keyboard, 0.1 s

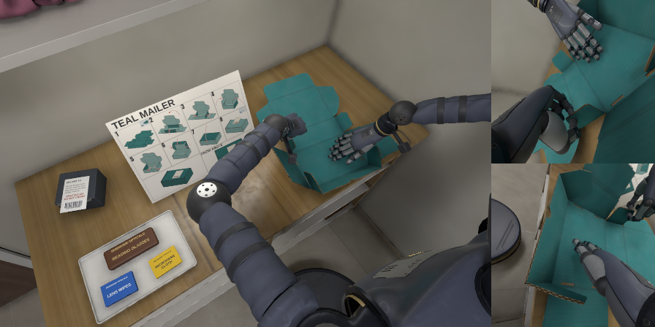R 409 852 529, 27 96 4, -96 27 -3, 30, tips 55 104 75, 27 143 97, 9 154 101, -18 145 98, -40 122 85. L 146 806 579, -16 93 34, -91 0 -42, 0, tips 18 -38 106, 19 -52 109, 7 -45 63, -10 -42 57, -22 -41 51. Base. Camera 870, -1 86 50, 100 1 0

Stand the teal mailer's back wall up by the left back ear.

R> x15 L> d4 s8
